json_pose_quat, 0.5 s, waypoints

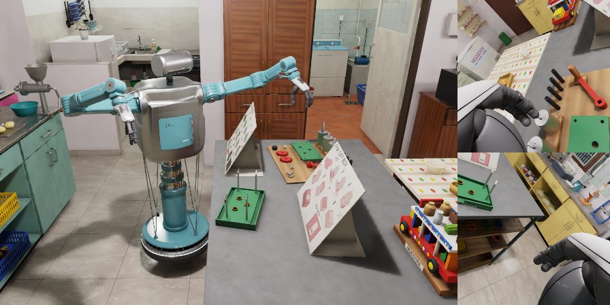R 493 -330 282, 0 0 -100, 100 0 0, 96, tips 15 -12 123, 21 106 124, 4 106 125. L 490 582 297, -1 -1 -100, -92 -39 1, 72, tips 15 -3 124, 24 -90 126, 7 -90 126. Base. Camera 1973 -636 854, -81 43 -41, 47 88 -1
{"right": {"position": [0.493, -0.330, 0.282], "rotation": [0.001, 0.707, 0.707, 0.001], "gripper": 0.096, "thumb": [0.015, -0.012, 0.123], "index": [0.021, 0.106, 0.124], "middle": [0.004, 0.106, 0.125]}, "left": {"position": [0.490, 0.582, 0.297], "rotation": [0.004, 0.833, -0.554, -0.001], "gripper": 0.072, "thumb": [0.015, -0.003, 0.124], "index": [0.024, -0.090, 0.126], "middle": [0.007, -0.090, 0.126]}, "base": [0.000, 0.000, 0.000]}

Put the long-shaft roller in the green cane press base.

{"left": {"position": [0.488, 0.735, 0.162], "rotation": [0.002, 0.894, -0.448, 0.000], "thumb": [0.015, -0.003, 0.125], "middle": [0.007, -0.089, 0.125]}}
